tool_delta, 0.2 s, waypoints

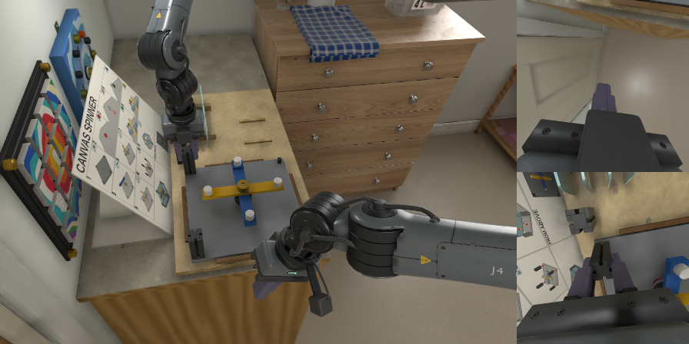R -157 663 652, 0 100 1, 98 0 19, 30. L 28 607 267, -37 93 -7, 91 37 18, 0. Base. Camera 1572, 3 74 67, 100 -4 0

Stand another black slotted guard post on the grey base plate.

R499501510500500500471 L499500500 B500500500
